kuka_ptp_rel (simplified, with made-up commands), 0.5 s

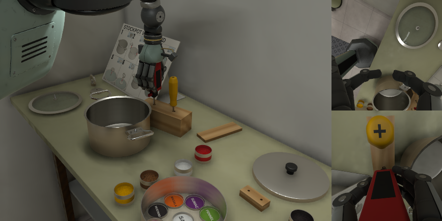R joints 96 13 -120 72 -65 16 -15, 602 -107 150, -4 0 -100, -97 25 4, 41, tips 0 -35 144, 23 20 147, 0 23 147, -23 21 147. L joints 114 47 -122 121 -70 6 -28, 451 242 239, 0 1 -100, 99 -16 0, 19, tips 0 20 129, 23 -101 131, 0 -17 130, -23 -102 130. Torso joints 890. Base. Camera -328 -488 588, 83 30 -47, 34 -94 0

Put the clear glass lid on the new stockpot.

R: PTP_REL {A1 9.32, A2 1.40, A3 1.57, A4 4.94, A5 -4.96, A6 5.28, A7 0.52}
R: GRIP(62.6)
R: SET_thumb({thumb_x 0.0, thumb_y -5.3, thumb_z -0.1})
R: SET_index({index_x 0.0, index_y 16.1, index_z -0.2})
R: SET_middle({middle_x 0.0, middle_y 12.0, middle_z -0.3})
R: SET_ring({ring_x 0.0, ring_y 14.7, ring_z 0.0})
L: PTP_REL {A1 -10.52, A2 -2.27, A3 -2.45, A4 -20.44, A5 6.15, A6 -1.63, A7 3.06}
L: GRIP(19.6)
L: SET_index({index_x 0.0, index_y 1.6, index_z 0.6})
